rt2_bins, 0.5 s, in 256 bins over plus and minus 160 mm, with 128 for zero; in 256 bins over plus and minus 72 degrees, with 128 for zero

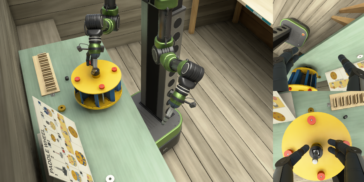R 411 41 224, 21 -11 -97, -38 -92 2, 49, tips 0 -33 146, 12 33 147, -12 32 147. L 292 485 180, 13 -27 -95, 89 46 -1, 106, tips 0 63 146, 12 -61 147, -12 -61 147. Base. Camera 978 1082 1230, -45 -54 -71, -77 64 -1

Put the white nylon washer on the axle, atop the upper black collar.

0 168 50 123 132 134 118 158 128 128 128 128 128 128 128 128 128 217 132 95 136 132 118 123 128 113 124 128 142 123 128 143 122 128 128 128
